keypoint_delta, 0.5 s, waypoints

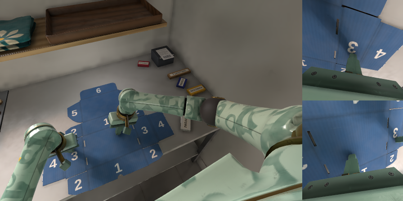R -150 606 305, -35 93 -15, -84 -38 -38, 0. L -337 605 222, -9 98 20, -91 0 -41, 0. Base. Camera 622, 0 78 63, 100 0 0

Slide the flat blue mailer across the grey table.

R507506484502500496502500496 L505506485502500498502500498 B500500499
